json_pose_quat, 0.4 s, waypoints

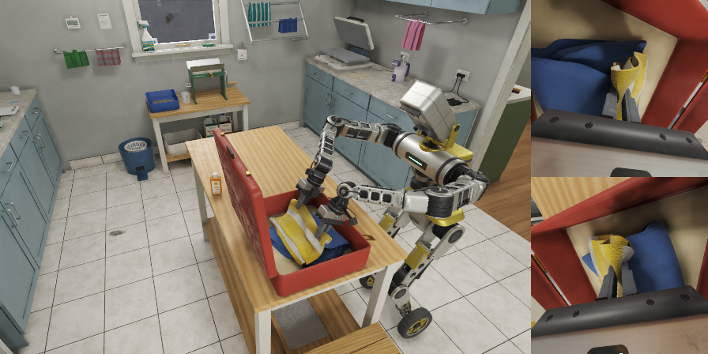R 600 -93 945, 46 1 -89, -89 0 -46, 10. L 610 90 944, 46 1 -89, 89 0 46, 9. Base. Camera 1133 848 1818, -31 -77 -56, -93 37 -1
{"right": {"position": [0.600, -0.093, 0.945], "rotation": [0.171, -0.688, 0.686, -0.167], "gripper": 0.010}, "left": {"position": [0.610, 0.090, 0.944], "rotation": [0.165, 0.687, 0.687, 0.170], "gripper": 0.009}, "base": [0.000, 0.000, 0.000]}

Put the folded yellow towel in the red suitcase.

{"right": {"position": [0.590, -0.093, 0.929], "rotation": [0.129, -0.696, 0.695, -0.127], "gripper": 0.006}, "left": {"position": [0.599, 0.090, 0.930], "rotation": [0.129, 0.695, 0.696, 0.129], "gripper": 0.005}, "base": [0.000, 0.000, -0.001]}
